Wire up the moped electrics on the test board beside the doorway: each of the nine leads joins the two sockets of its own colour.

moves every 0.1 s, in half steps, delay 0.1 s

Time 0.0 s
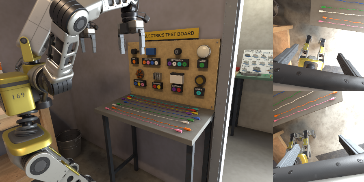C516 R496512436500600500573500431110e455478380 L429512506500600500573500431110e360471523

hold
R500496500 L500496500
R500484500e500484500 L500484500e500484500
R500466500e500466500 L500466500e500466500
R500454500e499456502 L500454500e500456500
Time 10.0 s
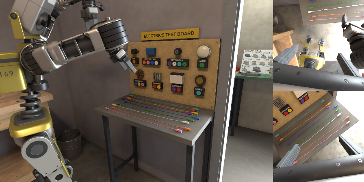C516 R492537472552582524542500409110e482493389 L442489490500600500554500416110e380447523

B500500422
B500500420
B500500420
B500500420
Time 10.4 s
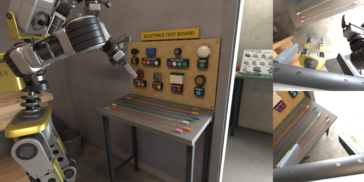C516 R495537443556582512520500402110e466493364 L451489472500600500533500406110e398447519

B500500420
B500500422
B500500426
B500500430
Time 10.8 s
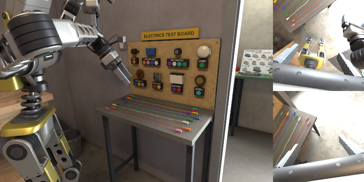C516 R491537413557582498496500400110e444493344 L456489452500600500510500400110e416447510

B500500436
B500500442
B500500449
B500500457
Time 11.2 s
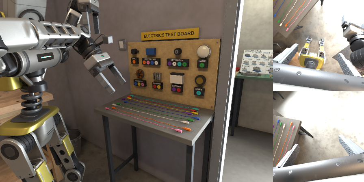C516 R483537390556582487476500403110e423493331 L456489435500600500490500401110e428447500

B500500466
R501500503 B500500474
B500500483
L501500503
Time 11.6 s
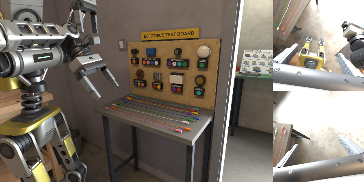C516 R476537378554582481466500406110e411493326 L454489425500600500479500402110e434447493

R502500501 B505500499
B515500501
B526500501
B537500500
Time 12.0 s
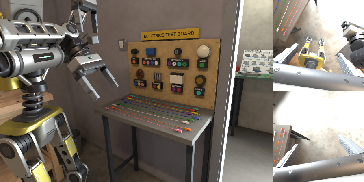C516 R478537377554582480465500406110e412493325 L456488424500600500478500403110e437447492

B546500500
L503500499 B554500500
B560500500
B564500500
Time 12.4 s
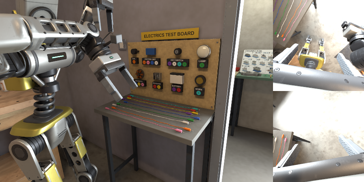C516 R497537372554582480465500406110e431493321 L475489420500600500478500402110e455447488

B566500500
B566500501
B564500501
B560500500
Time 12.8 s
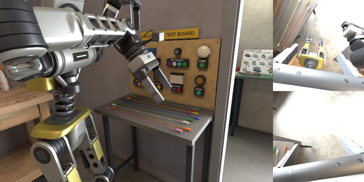C516 R525537366554582480465500406110e459493315 L503489413500600500478500402110e483447482

B554500500
B546500500
B538500500
B528500500
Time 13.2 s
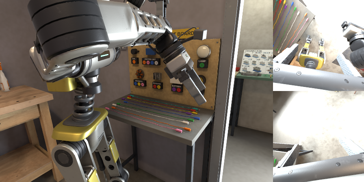C516 R549537360553582480465500406110e482493309 L527489408500600500478500402110e507447476

B517500500
B506500501
B500500506
B499500513
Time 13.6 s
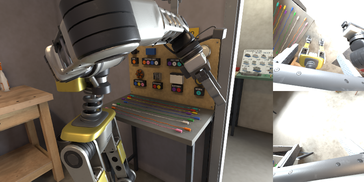C516 R557537359553582480465500406110e491493307 L535489406500600500478500402110e515447474

B500500522
B500500531
R502500501 B500500540
B501500548
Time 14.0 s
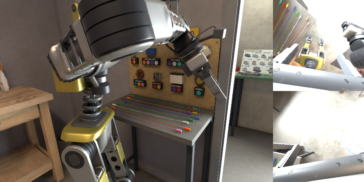C516 R560537365555582483471500404110e497493310 L535489412500600500484500401110e511447478

R501500503 L501500503 B501500555
B500500561
B500500566
B500500571
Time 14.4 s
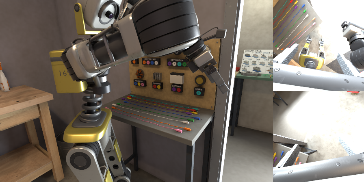C516 R569537384557582492487500401110e516492320 L537489426500600500500500400110e502447488

B500500576
L500500500 B500500579
R499500502 B500500580
B500500581
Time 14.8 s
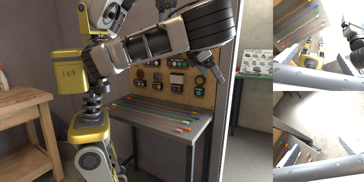C516 R575537412557582505509500400110e538492337 L534489445500600500523500403110e486447498

B500500582
B500500581
B500500578
B500500575
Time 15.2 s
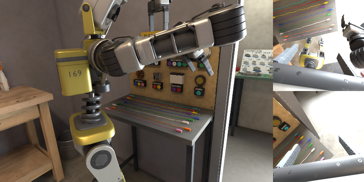C516 R574537443554582519533500406110e557492361 L527489465500600500546500411110e467447504

B500500571
B500500567
B500500561
B500500554
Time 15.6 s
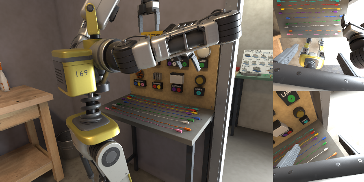C516 R567537469548582530553500415110e568492386 L516489480500600500564500423110e450447506

R501498498 B500500547
B500500540
R501500498 B500500531
B500500522
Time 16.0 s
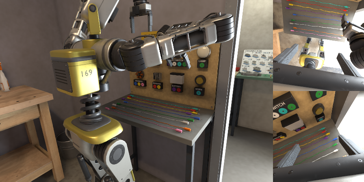C516 R559537487543582538566500425110e573492406 L506489490500600500576500435110e436447504

L501500498 B500500514
R501500498
R501500498
hold
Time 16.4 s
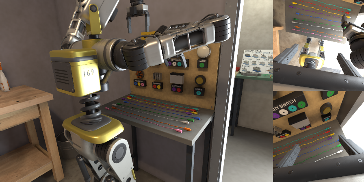C516 R557537491542582539569500427110e574493409 L504489492500600500578500437110e434447504

hold
hold
L495520520506498497500
L490540543512496491500
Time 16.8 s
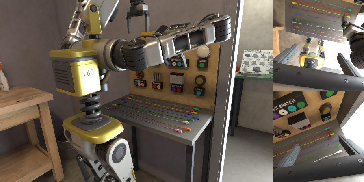C516 R557537490542582539569500427110e574493408 L504489492500600501578500437110e434447504

L485556560516496488500
L483566571519496486500e453506527
L483572575522494485500e452508524
L481572574522494485500
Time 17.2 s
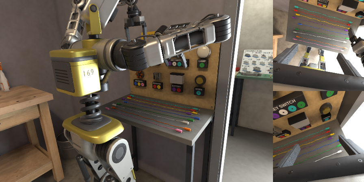C516 R557537490542582539569500427110e574493409 L501502506509599514580501440110e426449509

L480572576522494485500e461526540
L482574577522494485500
L482574577522494485500e469534540
L483572575522494485500e472538542
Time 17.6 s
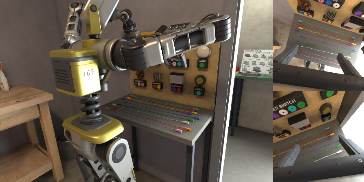C516 R557537490542582539569500427110e574493408 L497518522519593530583501444110e417453517

L482568573521496487500e475544545
L485564567519496486500e477548545
L488554558516496488500e481554542
L491542545514496492500e486546533
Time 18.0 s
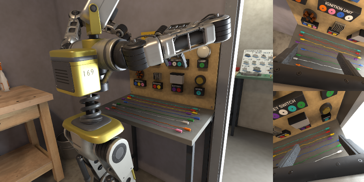C516 R557537490542582539569500427110e574492409 L494533537528585544585500447110e412463527

L494522527510498494500
L497506510
hold
hold
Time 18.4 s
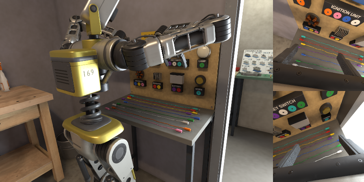C516 R557537490542582539569500427110e574493409 L493537542530582549585500448110e410469531

L500500500
hold
R499508493500506500460 L494508499500492500460
R500522484500516500460 L480522498500476500460
R499538477500526500460 L467538498500466500460e517518514
R499550469497532501460 L456552496499462502500e514528519
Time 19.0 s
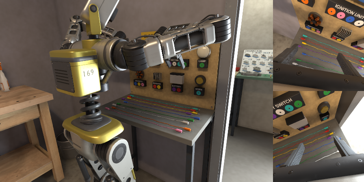C516 R557539489544582537564500423071e574493409 L491539542526582551589500455110e411469531

R499558465497536501466 L448564499500462500500e514530519
R501566462499538502500 L445570499500462500460e511544525
R504574463499538502500 L446576502500462500460e511556529
R507578467499538502500 L448582507500462500461e506568531
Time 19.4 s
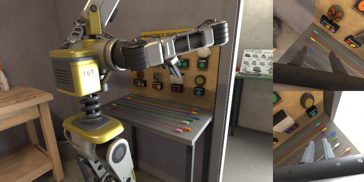C516 R557552481551583524542500409025e574497413 L480552542511582557598500482062e414477536

R512582475500538500500 L450584516500462500500e505570528
R517584482500538500500 L458586522498462499500e502578524
R524586493500538500500 L470588534498462499500e508572518
R535588508500538500500 L481590547500462500500e513574514
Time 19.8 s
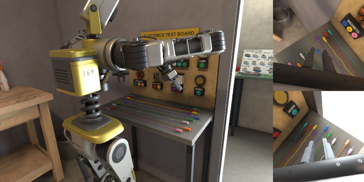C516 R559569476555583508515500401025e574506418 L470571545494582557599499511023e415492542

R544586524502538501500 L498584556501462498500e525572509
R551578540503538499500 L512576564501462498500e537562504
R553570548503536499500 L525566571501464498500
R554562555504536497500 L535558572501464498500
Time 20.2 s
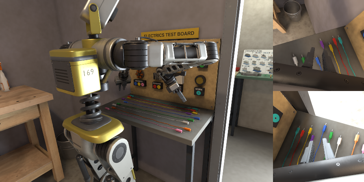C516 R568588480556583492485500401025e571516426 L468589557478582553592499539023e421507544

R553552557504536497500 L539548570501462498500
R548542557504534497500 L539540565502462497500
R542534551504530497500 L535530556502464497500
R534526542504524497500 L530522544502468497500
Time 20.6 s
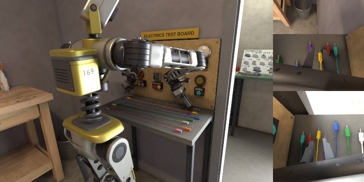C516 R580600492553582478459502409025e564525439 L476600572465582546577498564023e434517542

R521516528503516499500 L522514526501476498500
R508504514 L510506510501488498500
R503500504
L502498501
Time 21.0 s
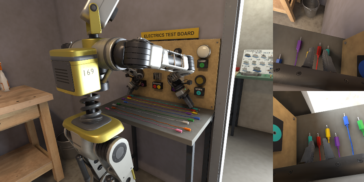C516 R585604498551582472447504415025e556530447 L480604578458582539564496577023e444524537

hold
hold
hold
R505514498502502501500 L498514503500510500500
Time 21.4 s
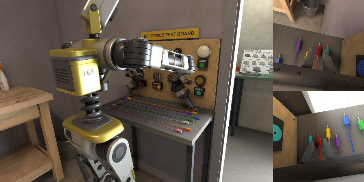C516 R585604498551582473448504415025e557529447 L480604578458582539564496577023e444523538

R509528496 L497530510500516500500
R506532497 L498532508500512500500
R504524500501500498500 L500524504
R502514501 L500514500
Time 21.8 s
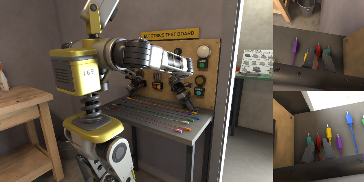C516 R586609497550582473447504415025e555532447 L480609580462582543570496571023e443525537

R500506500 L499506502
L500502500
R500500500
L500500500
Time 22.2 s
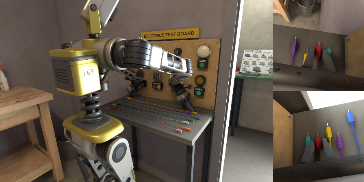C516 R586611497551582473447505415025e555533447 L480611580462582543570496571023e443527537

R500500500500500500476 L500500500500500500477
R500500500
L500500500
hold
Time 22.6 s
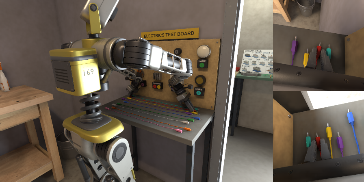C516 R587611497551582473447505415013e555533447 L480611580462582543570496571013e443527537

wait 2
R491486495500488500500 L496486491500510500500
R480470487497478501500 L490470476499520502500
R467458477497470501500 L483458461499528502500
R456456468497464501500 L480456445498532503500
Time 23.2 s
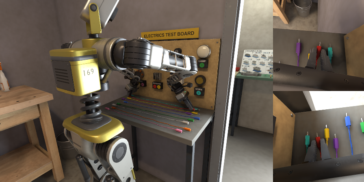C516 R584606495553582478457504410013e559530444 L479606576466582546577496564013e440523539

R444458464496462503500 L478458428498536503500
R438460463496464503500 L479462415496536503500
R435464468496464503500 L483466408496538503500
R436466476497462501500 L494468405496538503500
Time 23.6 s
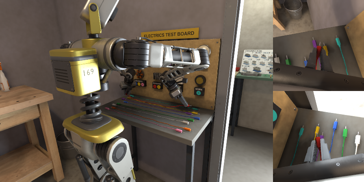C516 R571597488557582493483503401013e567522434 L474598560478582553591498541013e428513543

R440468489497462501500 L512470408498538503500
R444470501497462501500 L530472418498538503500
R455474519499462502500 L549474438496538503500
R468478533499462502500 L563478457497538501500e543482489
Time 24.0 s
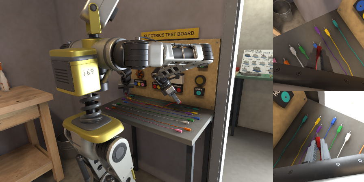C516 R559590486556582508512501401013e570517431 L478591542492583556599501513013e428509543

R480482544500462500500 L575482476500536500500e545478489
R490484551500462500500 L583482491500538500500e535484490
R499486559500462500500 L589484504501538498500e534488489
R504488562500462500500 L592488512501538498500
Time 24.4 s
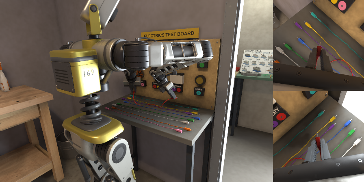C516 R555586496551583523540501408013e569514432 L494587537508583555599501484013e437505541

R511492563501462498500 L590490520501538498500
R515494563503462499500 L586492527499538497500
R520496562503464499500 L579494535501538498500
R525496558501466498500 L571496537501536498500
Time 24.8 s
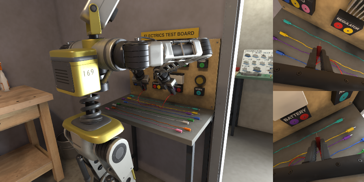C516 R558585510543582537564501423013e569511433 L514585542524582551590500457013e442504539

R527498547500470500500 L555500537501530498500
R525498537500476500500 L538502535501522498500
R516498520501488498500 L521502521501512498500
R505500507
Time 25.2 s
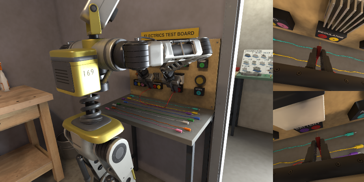C516 R563584520536582545578500438013e569511433 L524585550534582546580500440013e444504538

L500498500500500500500
hold
hold
R504500505499498502500 L505500507
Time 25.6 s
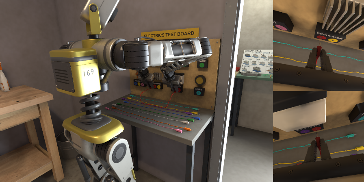C516 R563584520536581546578500438013e569511434 L525585550535582546580500440013e444505538

R510502510 L512500516
R514502512 L515500515
R511502513 L511500513
R512498516 L512500516
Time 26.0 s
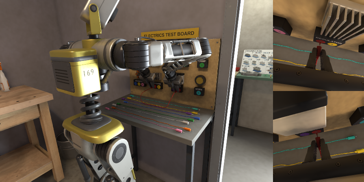C516 R566585522535582545579501439013e568511434 L527585553535582546580500440013e445505538

R514498519 L513498521
R520500525 L519498527
R524500532501500498500 L523498533
R523500529 L521498532
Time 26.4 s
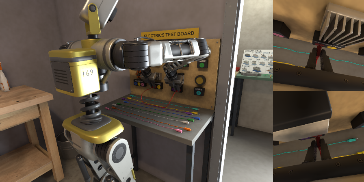C516 R567585524534583544579500438013e567512436 L529585554533583544580500440013e447506537

R517500523 L518500529
R505498507 L506498510
R497498496 L497498501
R496498495 L497498498
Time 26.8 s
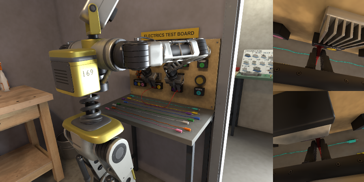C516 R568585525534583544579500438013e567512437 L529585555534583545580500440013e447506537

R496498495 L497498498503498499500
hold
hold
R498498499
hold
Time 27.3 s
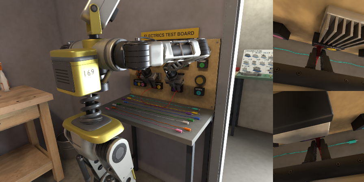C516 R568585525535582545579500439013e567512436 L529585555535582546580500440013e447506537

hold
hold
R498498499
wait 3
R498498499500500500510 L497498498500500500510
R498498499500500500508 L497498498500500500508
hold
R495496488500502500500 L491496491500496500500
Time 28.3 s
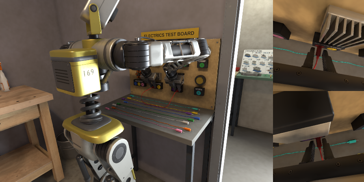C516 R567584525535582545579500439021e567512436 L529585555535582546580500440021e446506537

R484492471502506501500 L480492478498492499500
R475490454501508503500 L461488467498488499500
R474492444501512503500 L442492461498482499500
R479500440502514501500 L422502463497478498500
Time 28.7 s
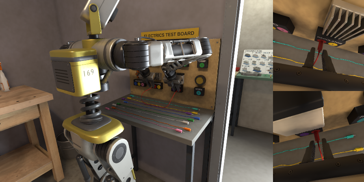C516 R564583519536582544577501436021e569510433 L524583551533582547583499444021e444504538

R485508437503516502500 L405512470497474498500
R496516438503518504500 L396520485497468498500
R506522444503520502500 L394526498497466496500
R523530455504522500500 L399534521500466496500
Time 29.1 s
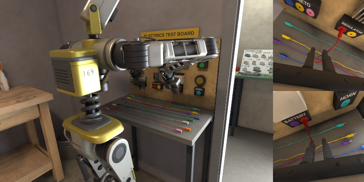C516 R561584506540582542569504427021e572511425 L505585545525583551592496462021e434504542

R539536467504522500480 L410540546503466495480
R553538484504520500500 L434540569503466495500e460518505
R557538500505520498500 L463538582504470493500
R561536514505520498500 L490532591505474491500
